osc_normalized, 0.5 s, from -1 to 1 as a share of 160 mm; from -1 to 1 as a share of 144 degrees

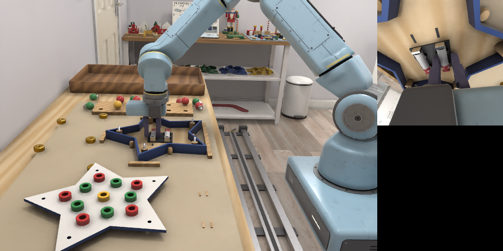R 550 -134 798, 0 0 -100, 100 -1 0, 20. Base. Camera 497 737 1181, -4 -92 -38, -100 3 3

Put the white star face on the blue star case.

[-0.009, 0.048, 0.288, 0.000, 0.000, 0.000, 0.46, 0.000, 0.000, 0.000]
